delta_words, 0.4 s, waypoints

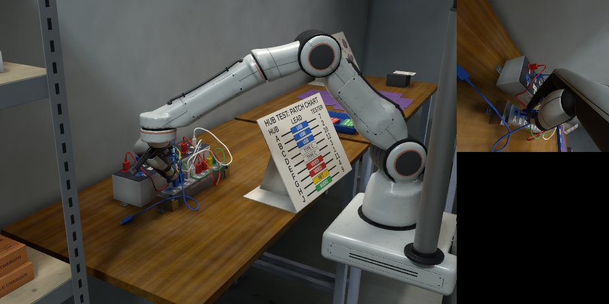R -176 583 1349, 36 82 44, -67 -10 73, 0, tips 17 47 177, 24 72 175, 9 64 89, -14 61 80, -31 60 72. Base. Camera 1560, 0 36 93, 100 -1 0

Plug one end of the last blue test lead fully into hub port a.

R right 2 down 6 tipnear 5 cw 1 tipleft 7t506516496i502488495m500500501r500500500l501499501 B500500500
